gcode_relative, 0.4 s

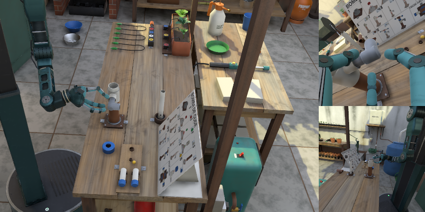R 262 -270 205, 83 -45 -33, -47 -25 -85, 54, tips 0 -35 153, 30 18 153, -31 18 153. Base. Camera -169 -1426 1253, 41 64 -65, 87 -48 7

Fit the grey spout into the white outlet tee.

G91 G1 X6.4 Y-2.6 Z-1.8 A0.0 B0.0 C0.0 S54.0
